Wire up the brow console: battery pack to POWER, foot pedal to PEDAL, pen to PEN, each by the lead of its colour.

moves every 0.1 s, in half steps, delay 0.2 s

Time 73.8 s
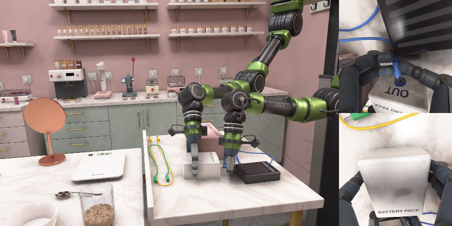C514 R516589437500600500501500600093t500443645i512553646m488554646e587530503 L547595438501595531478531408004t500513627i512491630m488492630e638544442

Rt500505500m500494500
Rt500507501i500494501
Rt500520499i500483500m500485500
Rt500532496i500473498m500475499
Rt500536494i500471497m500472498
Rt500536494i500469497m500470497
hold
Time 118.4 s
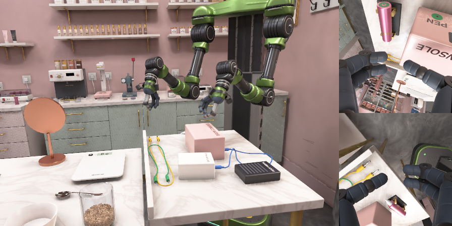C514 R471566540502600505528495596023t500479629i512520630m488520630e519554613 L536566508445583511523527407024t500521630i512480631m488480631e618557570

B520451570
B518454565
B517458560
B515462554
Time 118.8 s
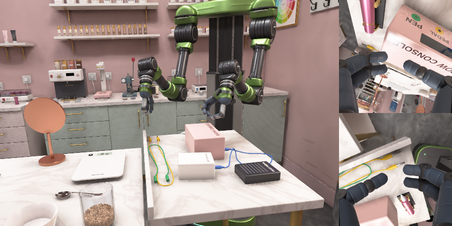C514 R470566519501600505509495599023t500479629i512520630m488520630e502554598 L540566499444583500540527412024t500521630i512480631m488480631e608557577

B512467547
B510472539
B508477532
B506482524
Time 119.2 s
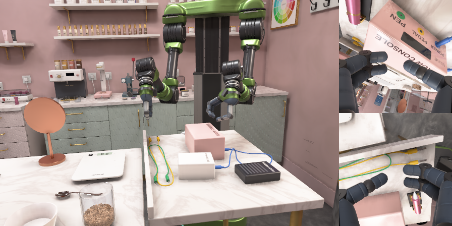C514 R472566501500600505493495600023t500479629i512520630m488520630e493554585 L544566493444583492553527420024t500521630i512480631m488480631e600557580

B504488516
B502495508
hold
hold
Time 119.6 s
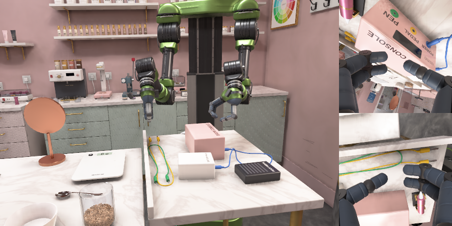C514 R474566494499600505487495599023t500479629i512520630m488520630e490554581 L546566491445583488558527423024t500521630i512480631m488480631e597557581

hold
hold
hold
R501524508 L522504497500496500500
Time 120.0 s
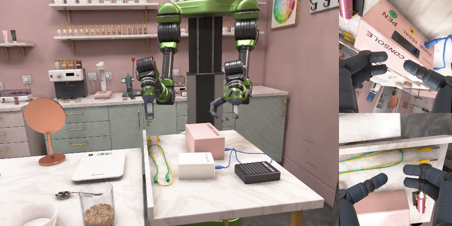C514 R475566494499600505487495599023t500479629i512520630m488520630e490554581 L548566491445583488558527423024t500521630i512480631m488480631e597557581

R505550517 L550508492500490500500
R510580530500502500500 L591516488498482501500
R512598536 L620520483498474501500
R510606539 L646528477498468501500
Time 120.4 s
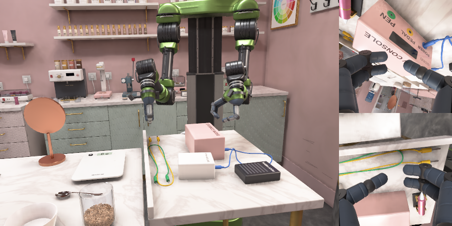C514 R475572496500600505487495599023t500479629i512520630m488520630e491556585 L553567490445583485561527426024t500521630i512480631m488480631e599557583

R509606535500502500500 L662530474500462500500
R506596525 L669534471500460500500
R505584515 L673532470500458500500
R503568510 L673534470499458498500
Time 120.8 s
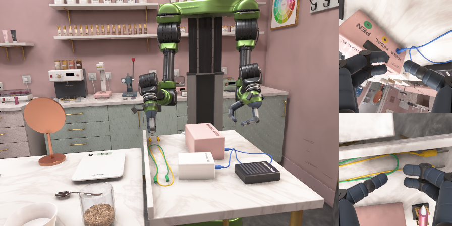C514 R476589501500600506488494599023t500479629i512520630m488520630e493559596 L577572485449582475574528439024t500521630i512480631m488480631e605559587

R502552506 L673532470499458498500
R501534504 L664530473499462498500
L650526475499466498500
L622522480501474497500
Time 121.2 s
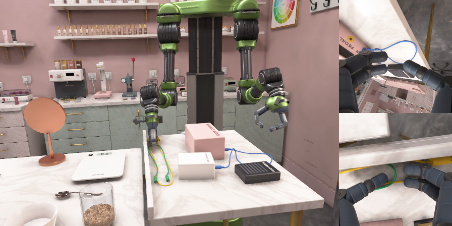C514 R477598502500600506488494599023t500479629i512520630m488520630e494560599 L601577481454582466584528454024t500521630i512480631m488480631e610559588

L590516486501480497500
Rt500498502 L554510491
hold
L510500499
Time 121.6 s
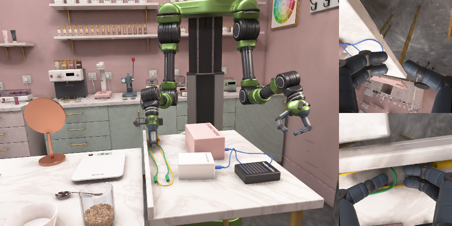C514 R477599502500600505488495599022t500480628i512520630m488520630e494560599 L621581477460583460590528467024t500521630i512480631m488480631e613558585

L503498501500498500500
Rt500497502
Rt500497503
Rt500502502i500496500m500496500
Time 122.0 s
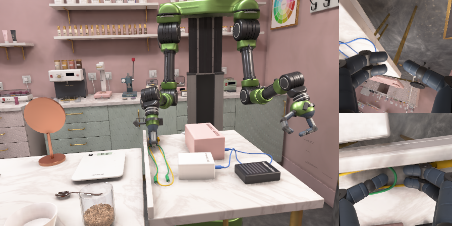C514 R477599502500600505488495599022t500480628i512520630m488520630e494560599 L623581477461583459591528469024t500521630i512480631m488480631e613558585

Rt500503501i500495500m500495500
Rt500504501i500495500m500495500
Rt500504500i500495500m500495500
Rt500504500i500495500m500495500
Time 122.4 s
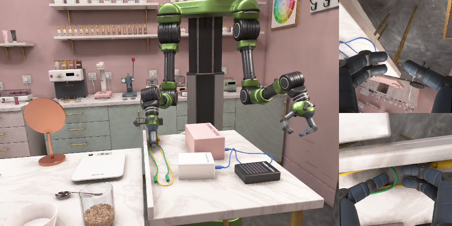C514 R477599501500600504488495599016t500483629i512515630m488515630e494560599 L623581477461583459591528469024t500521630i512480631m488480631e613558585

Rt500504501i500495500m500495500
Rt500504501i500495500m500495500
Rt500504501i500495500m500495500
Rt500504501i500495500m500495500
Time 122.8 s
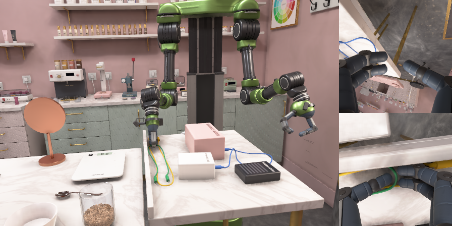C514 R477599502500600505488495599005t500488629i512510631m488510631e494560599 L622581477461583459591528469024t500521630i512480631m488480631e613558585

Rt500504501i500495500m500495500
Rt500504501i500495500m500495500
Rt500504501i500494500m500494500
Rt500501500i500498499m500498499
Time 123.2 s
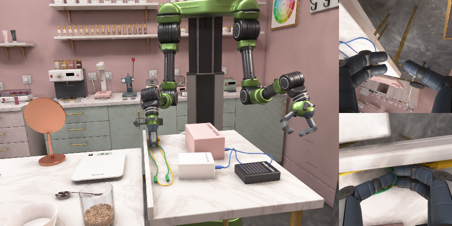C514 R477598502500600505488495599000t500491630i512506632m488506632e494560599 L623581477461583459591528469024t500521630i512480631m488480631e613558585

Rt500504498i500496497m500496497
Rt500507496i500494496m500494496
hold
hold
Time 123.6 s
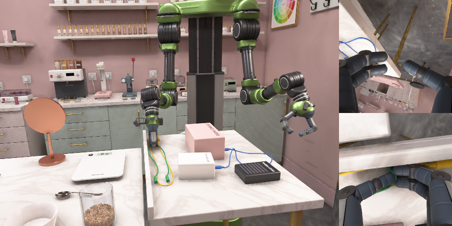C514 R477599502500600505488495599000t500491629i512505631m488505631e494560599 L622581477461583459591528469024t500521630i512480631m488480631e613558585

hold
R499494504
R499480504
R500460500
R503440495
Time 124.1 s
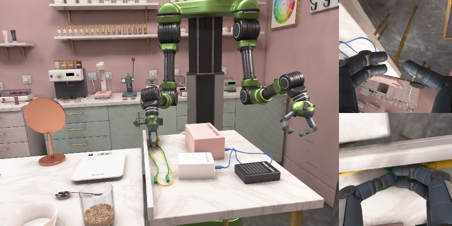C514 R477598502500600505488495599000t500492629i512504631m488504631e494560599 L622581477461583459591528469024t500521630i512480631m488480631e613558585

R507420489498500501500
R510408486 L501500502
R509408482497498503500
R508422485495498504500
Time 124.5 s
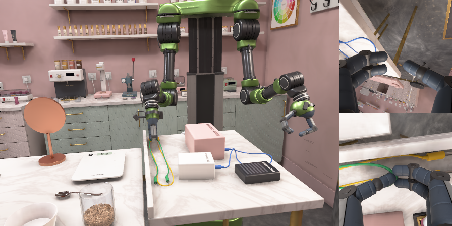C514 R478587500499600505488495599000t500492629i512504631m488505631e494559595 L622581477461583459591528469024t500521630i512480631m488480631e613558585

R505448490
hold
hold
hold
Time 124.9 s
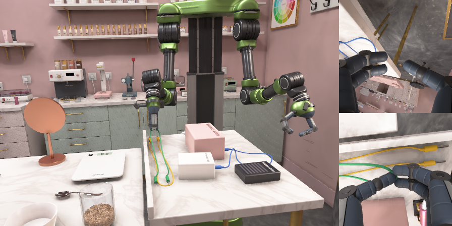C514 R479577498498600503488497599000t500492629i512504631m488504631e493558591 L622581477461583459591528469024t500521630i512480631m488480631e613558585

hold
hold
hold
hold
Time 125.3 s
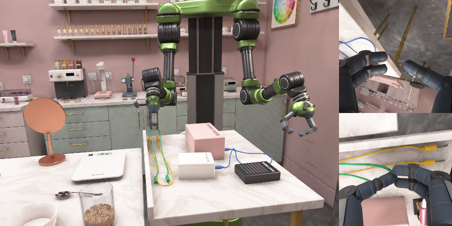C514 R479577498498600503488497599000t500492629i512504631m488504631e493558591 L622581477461583459591528469024t500521630i512480631m488480631e613558585

R496498501
hold
hold
R499498503
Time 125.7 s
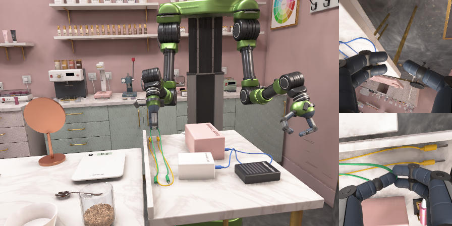C514 R478577498498600503488497599000t500492629i512504631m488504631e493558591 L622581477461583459591528469024t500521630i512480631m488480631e613558585

hold
hold
R503478497497500503500
R505458490495498504500
R508428481493498504500
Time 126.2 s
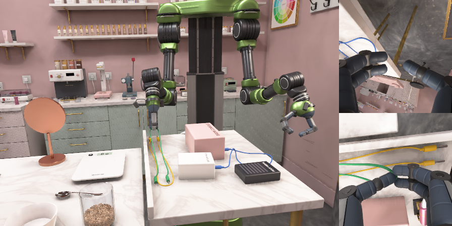C514 R478577498498600502488497599000t500492629i512504631m488504631e493558591 L622581477461583459591528469024t500521630i512480631m488480631e613558585

R511406475491498505500
R512382467489496506500
R513368462489496506500
R514366460489496506500
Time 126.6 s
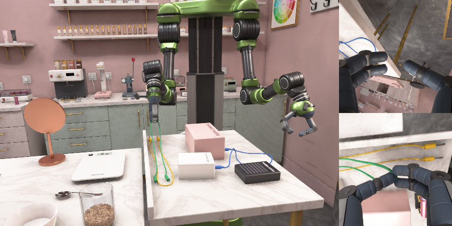C514 R480564494495600498486502599000t500492629i512504631m488504631e493556584 L622581477461583459591528469024t500521630i512480631m488480631e613558585

R514372458494498506500
R513378456
R515380453497500505500
R515382453499500504500
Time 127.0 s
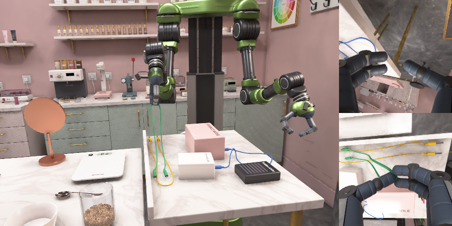C514 R482541486491599493485506599000t500492629i512504631m488504631e492549569 L622581477461583459591528469024t500521630i512480631m488480631e613558585

R515384453499498504500
R515384453499500504500
R515384453499500504500
R518382457497500505500
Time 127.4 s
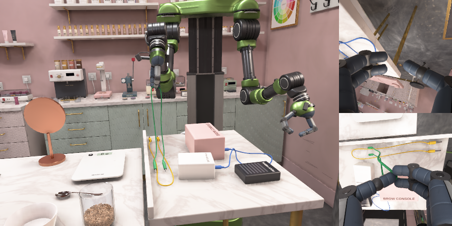C514 R484525479489599493484505599000t500492629i512504631m488504631e492538554 L622581477461583459591528469024t500521630i512480631m488480631e613558585

R523382461497498505500
R534382475491496505500
R544386488482494504500
R557392507476492503500
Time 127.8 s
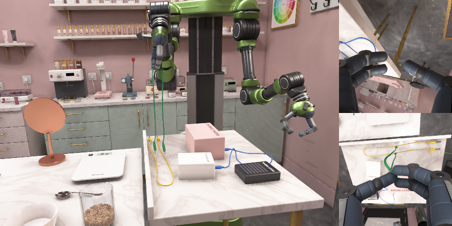C514 R488507472487599491483506598000t500492629i512504631m488504631e494525541 L622581477461583459591528469024t500521630i512480631m488480631e613558585

R570400522472488503500
R586416533471486501500
R599432540475484500500
R613456544480480498500
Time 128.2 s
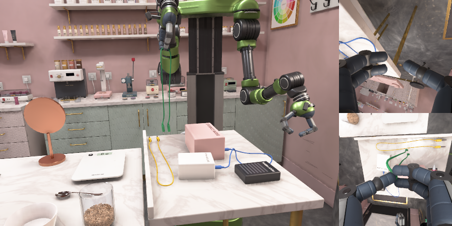C514 R498491473486596477478520595000t500492629i512504631m488504631e501519537 L622581477461583459591528469024t500521630i512480631m488480631e613558585

R620474546484478497500
R625488548489476497500
R626496552489476497500
R623500557491476497500
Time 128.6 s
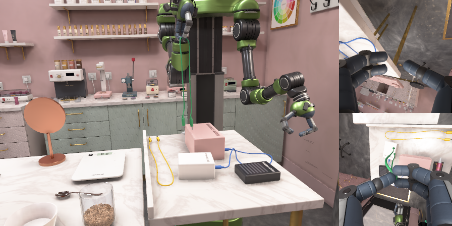C514 R516485480490593466467529590000t500492629i512504631m488504631e512520539 L623581477461583459591528469024t500521630i512480631m488480631e613558585

R623504564492474496500
R619510569492474496500
R614514573493474498500
R602518577495476497500
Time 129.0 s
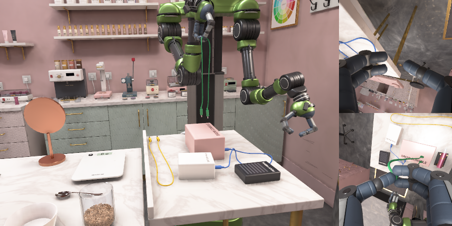C514 R536486489496592460456534583000t500492630i512504631m488504631e524524545 L623581477461583459591528469024t500521630i512480631m488480631e613558585

R592524578496476499500
R579530578500478500500
R568534575503482501500
R559538574505484503500
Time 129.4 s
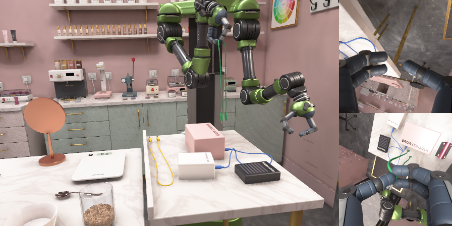C514 R552489500502591458446537576000t500492630i512504631m488504631e533529554 L623581477461583459591528469024t500521630i512480631m488480631e613558585

R551542574505486503500
R545546576505486503500
R538544574503486503500
R530542568503488503500
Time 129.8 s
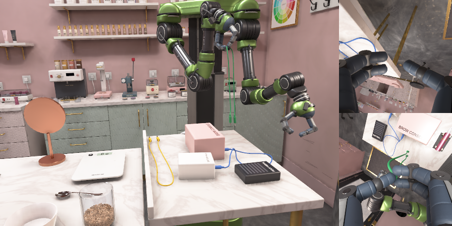C514 R561496512504592460439534572000t500492630i512504631m488504631e537534562 L623581477461583459591528469024t500521630i512480631m488480631e613558585

R522538562501490502500
R514536556500492500500
R509534554500492500500
R504532551
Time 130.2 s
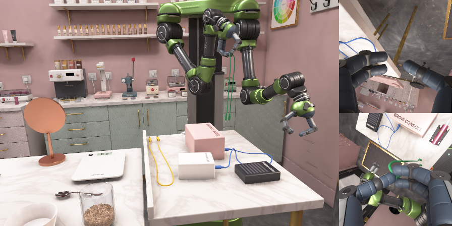C514 R566502522505592461434533568000t500492630i512504631m488504631e538540571 L623581477461583459591528469024t500521630i512480631m488480631e613558585

R502528546500494500500
R500518534
hold
hold
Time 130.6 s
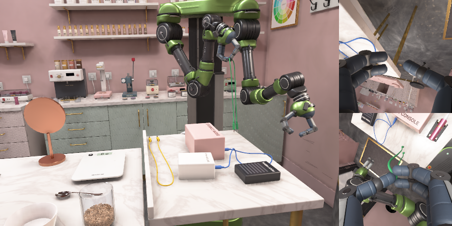C514 R567507529507592461432533566000t500492630i512504631m488504631e536545578 L623581477461583459591528469024t500521630i512480631m488480631e613558585

hold
hold
hold
hold
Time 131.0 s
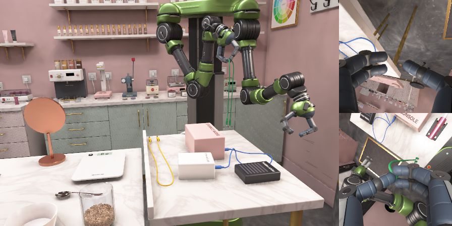C514 R567508529507592461432533566000t500492630i512504631m488504631e536545579 L623581477461583459591528469024t500521630i512480631m488480631e613558585

hold
R495498504
hold
hold
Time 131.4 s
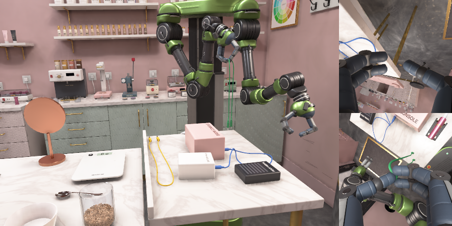C514 R567508529507592461432533566000t500492630i512504631m488504631e536545579 L623581477461583459591528469024t500521630i512480631m488480631e613558585

hold
hold
hold
hold
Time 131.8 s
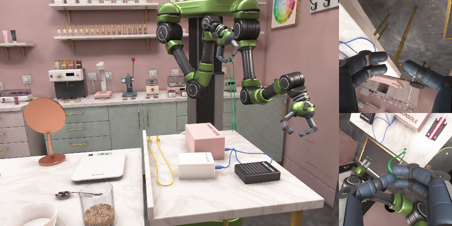C514 R567508529507592461432532566000t500492630i512504631m488504631e536545578 L623581477461583459591528469024t500521630i512480631m488480631e613558585

R499500503
hold
hold
hold
